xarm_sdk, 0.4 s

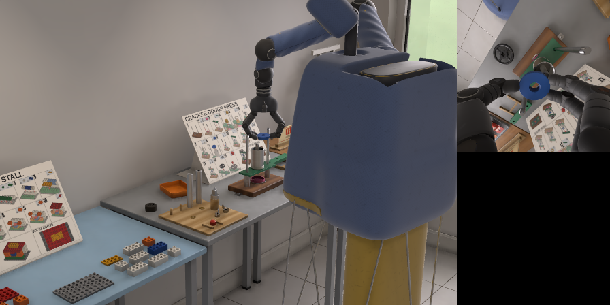R 641 -216 946, -1 -1 -100, 71 70 -1, 46, tips 0 -35 160, 15 34 162, -15 34 161. Base. Camera -1340 1729 1815, 71 -63 -32, -66 -75 0
arm.set_servo_cartesian([641.2, -215.9, 945.7, -179.2, -0.3, 134.6])
arm.set_gripper_position(256)
arm.move_thumb(0.0, -34.8, 159.7)
arm.move_index(15.2, 33.8, 161.6)
arm.move_middle(-15.2, 33.6, 161.1)
base.move(0.0, 0.0, 0.0)

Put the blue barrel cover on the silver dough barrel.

arm.set_servo_cartesian([667.7, -209.7, 940.3, -179.2, -0.4, 133.1])
arm.set_gripper_position(176)
arm.move_thumb(0.0, -29.8, 158.6)
arm.move_index(15.2, 29.7, 160.6)
arm.move_middle(-15.2, 30.6, 160.3)
base.move(0.1, 0.1, 0.0)
